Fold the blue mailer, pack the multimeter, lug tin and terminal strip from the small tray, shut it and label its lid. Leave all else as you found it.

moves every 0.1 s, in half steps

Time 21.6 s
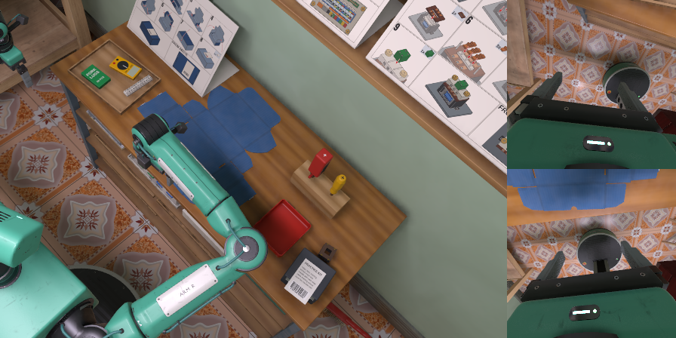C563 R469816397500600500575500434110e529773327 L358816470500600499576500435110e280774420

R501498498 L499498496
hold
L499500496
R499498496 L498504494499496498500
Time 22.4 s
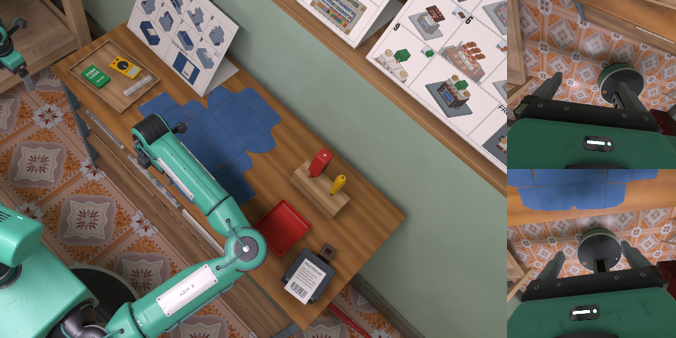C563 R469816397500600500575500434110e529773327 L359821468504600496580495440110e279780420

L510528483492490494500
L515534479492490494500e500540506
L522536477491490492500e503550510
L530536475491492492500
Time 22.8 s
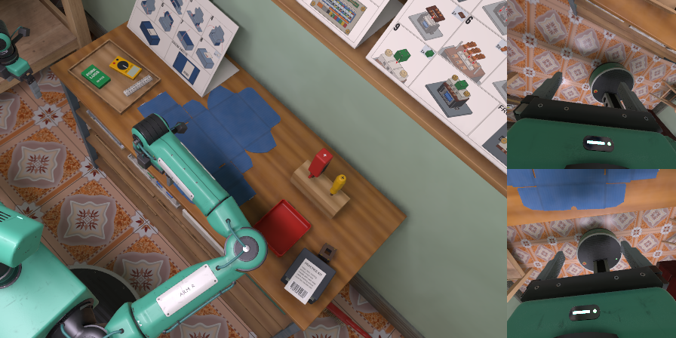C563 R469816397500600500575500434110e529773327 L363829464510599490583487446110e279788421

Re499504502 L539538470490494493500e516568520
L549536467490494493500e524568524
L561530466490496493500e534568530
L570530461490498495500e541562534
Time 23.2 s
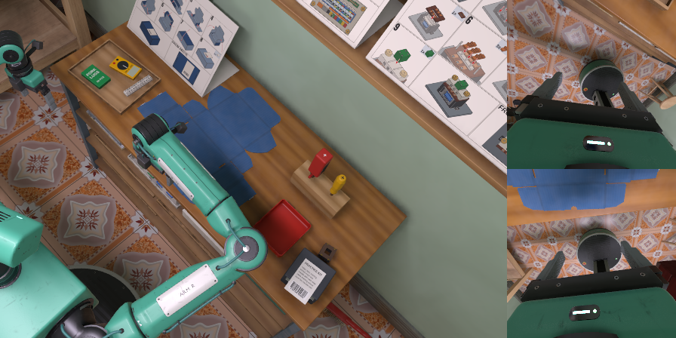C563 R469816397500600500575500434110e529774327 L372836459514598484584479451110e283801426

L578524459493500496500e550556537
L583516455494502495500e557550540
L584510453495504497500e564542542
L585502450496506499500e571532544
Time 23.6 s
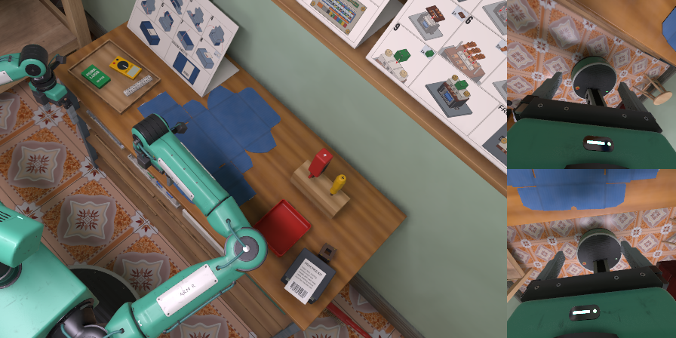C563 R469817397500600500575500434110e529774327 L389840450516596479583475451110e295812434

L586496446498506501500e573520543
L582494445502506501500e579510542
L577490444505508503500e583502540
L572486446506510505500e580490539
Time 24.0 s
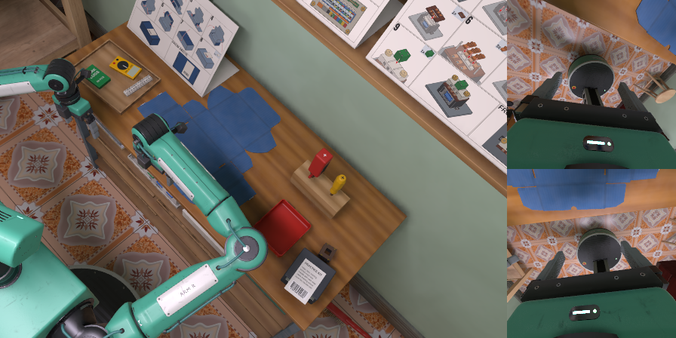C563 R469816397500600500575500434110e529774327 L409839437513597479581478445110e312814443

L564484448508508506500e579480535
L556482450510508505500e575474530
L549482452512508505500e570470525
L542484457512506505500e564466521
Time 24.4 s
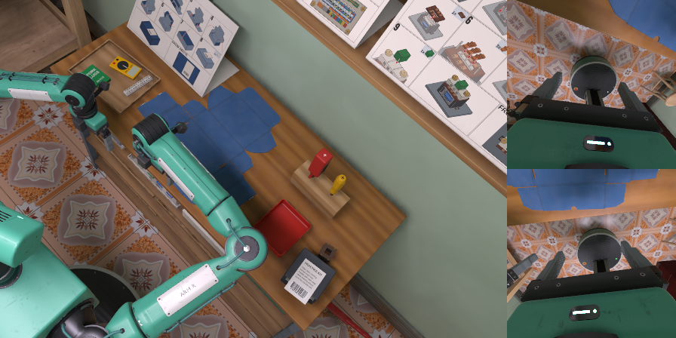C563 R469816397500600500575500434110e529774327 L421836427507599486578486439110e328809450

L534484461512506507500e559464518
L530486466512506507500e556466515
L523488472512504505500e545466510
L518490476511502503500e538472508
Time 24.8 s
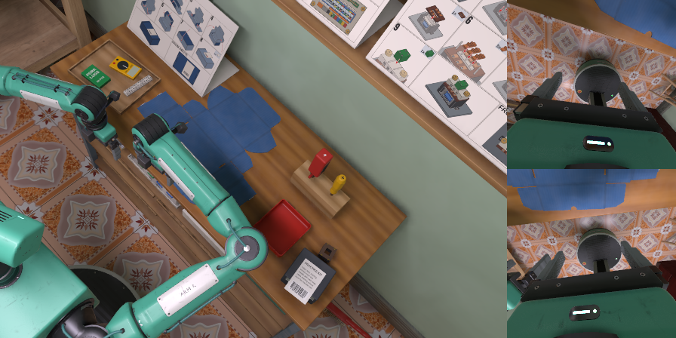C563 R469816397500600500575500434110e529773327 L426834422502600494577494436110e339801453

Re500500500 L513490480509502504500e531476506
L510494485507502504500e526482505
L507492490e516484499
hold
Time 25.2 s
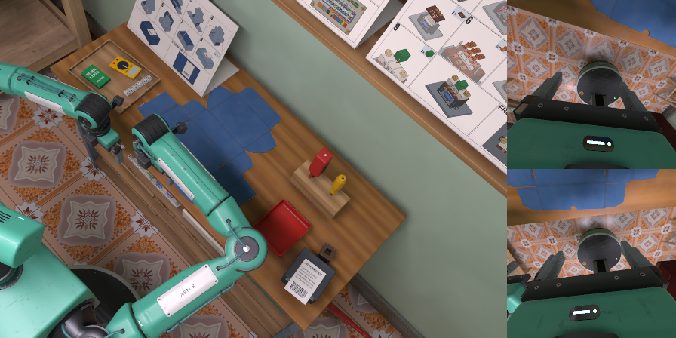C563 R469817397500600500575500434110e529774327 L428833419500600499576500435110e345796454

hold
hold
hold
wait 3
L501496496
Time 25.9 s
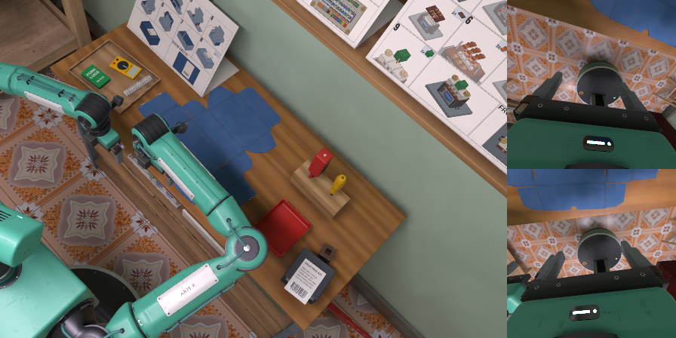C563 R469816397500600500575500434110e529773327 L428833418500600499576499435110e345796454

L500496494
hold
hold
hold
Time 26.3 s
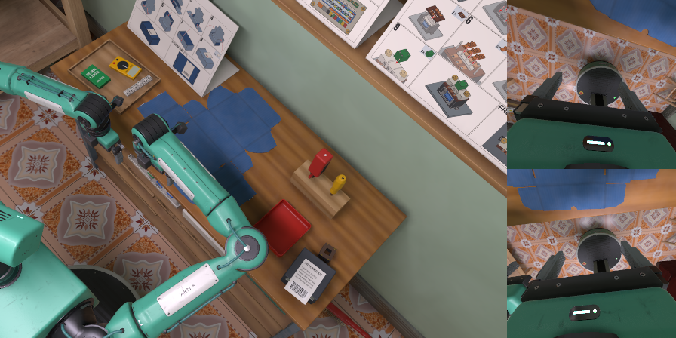C563 R469816397500600500575500434110e529773327 L428832418500600499576499435110e345796454

B504503498
B513510491
B525519483
L502502506500500500500 B535527476
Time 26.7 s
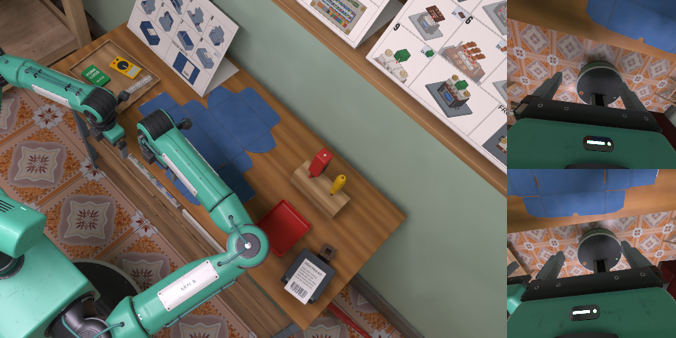C563 R473816402500600500573500432110e530773330 L433832425500600500574500432110e349796462

B542532472
B545534470
B543533471
B538529474
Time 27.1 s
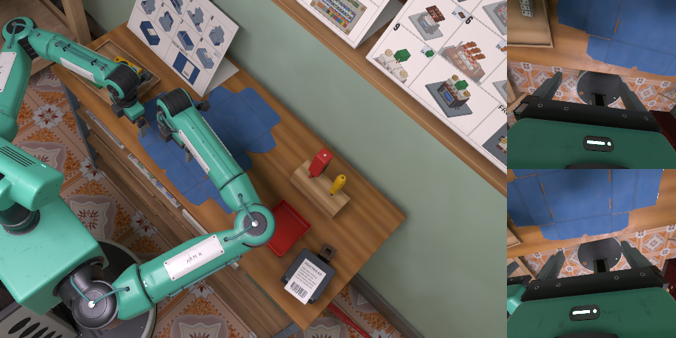C563 R484817419500600500567499426110e534773341 L446833445500600499567499426110e365796488

B529522480
B517513489
hold
hold
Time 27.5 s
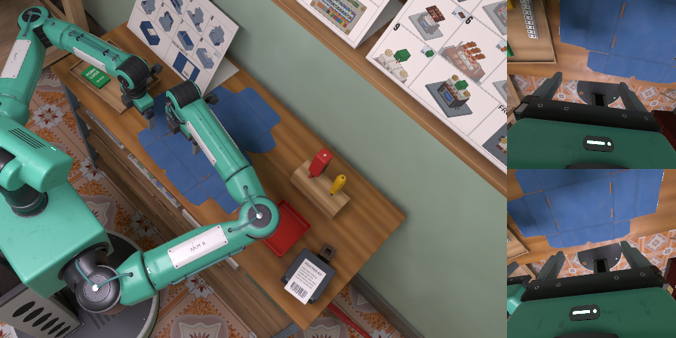C563 R487816424500600500565500424110e536773346 L450832451500600500565500424110e373796499

hold
hold
hold
R536522508500500500476 L526508532500500500476
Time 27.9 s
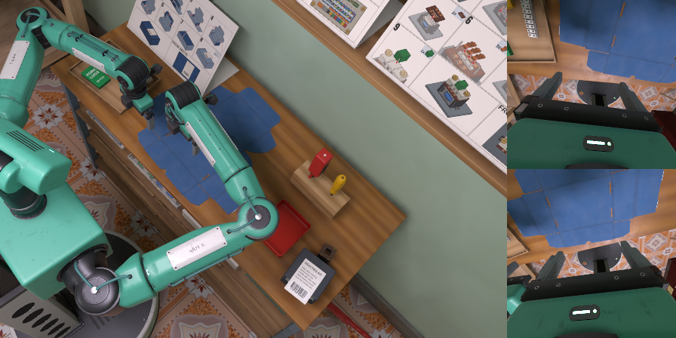C563 R487817424500600500565500424110e536773346 L450832451500600500565500424110e373796499

R568542513500500500460 L551514562500500500460
R587554518500500500463 L564520577500500500463
R587554520500500500461 L565522579500500500461
R583552520 L560520578
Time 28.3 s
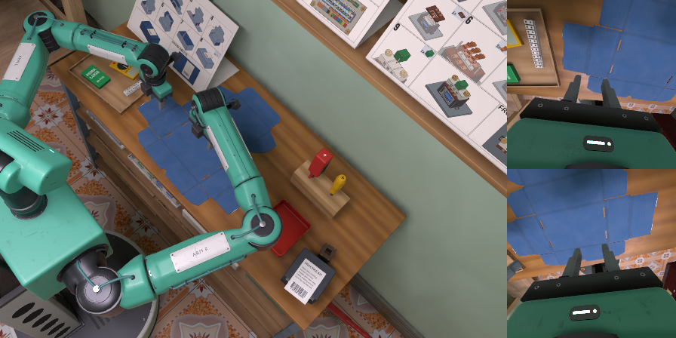C563 R506829428500600499565499424037e539780343 L464837468500600499565499424037e377799498

R581550520502498499473 L560520578502500499473e538500495
R583552520e505532496 L562520578
R581554520502500499483e502526501 L561522574502500499483
R565556523 L553532562
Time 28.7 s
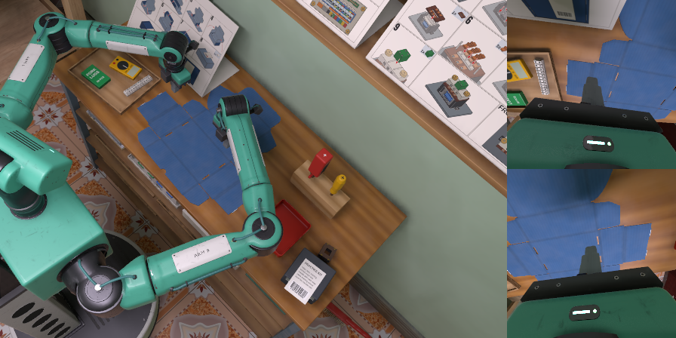C563 R522839432499600500565500424000e540787342 L475841483499600499566500424000e384798497

R547564524 L544546545
R524564524 L534552525
R506558521 L525554507
R498540513 L514540498
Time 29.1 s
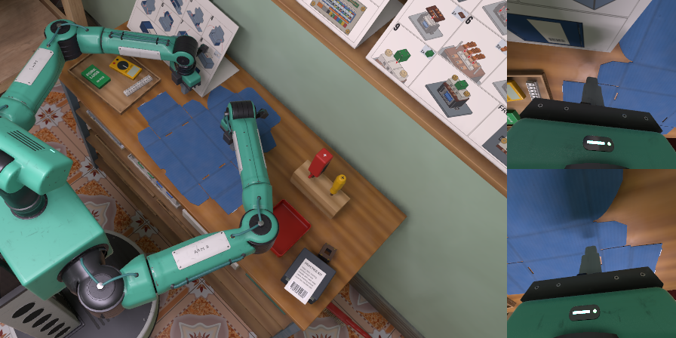C563 R528854438500600499565500424000e538794346 L484854490499600499565500424000e391803495

R498520507 L508522498
R499506502
L501500498
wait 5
R499496496
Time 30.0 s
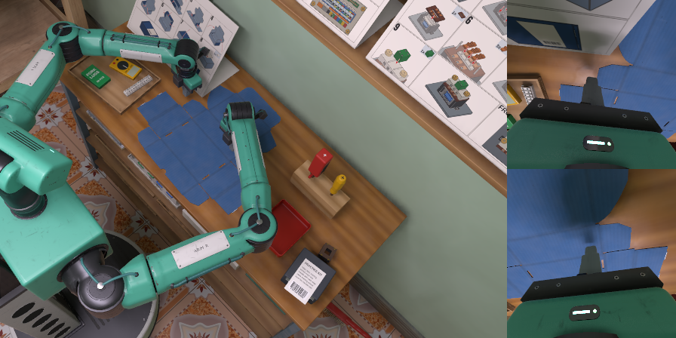C563 R528855439500600500565500424000e538795347 L484856490500600500565500424000e391805495

R498496494
hold
hold
hold
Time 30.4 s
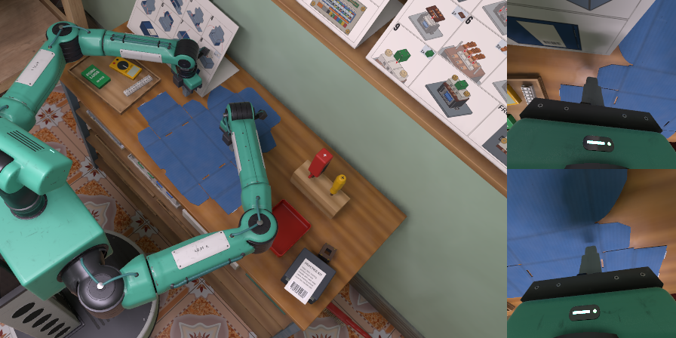C563 R528855439500600500565500424000e538795346 L484856490500600500565500424000e391805495

R503518497 L494518495
R505536494 L490538495
R503540495 L493544496
R501532496 L497536497
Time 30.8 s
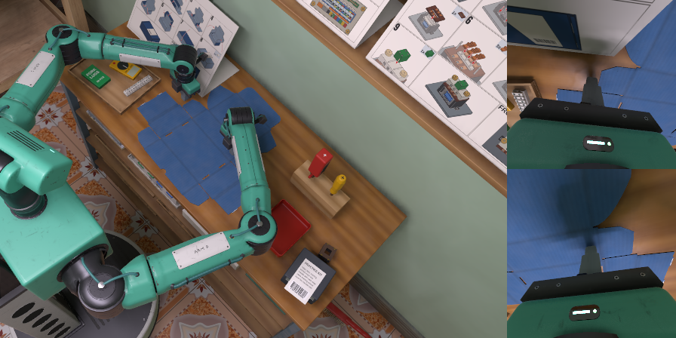C563 R529861438500600500565500424000e538798346 L483862489500600499565500424000e390808495

R499518498 L499520496
hold
hold
R507510488 L507502490
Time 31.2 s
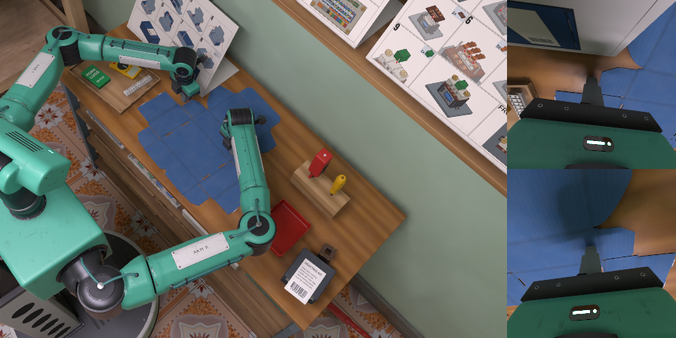C563 R529862438500600500565500424000e538799346 L483864489500600500566500424000e390809495

R515510479 L515502481
R521510473 L521500473
R523510470 L523498472
R523510470 L522498475
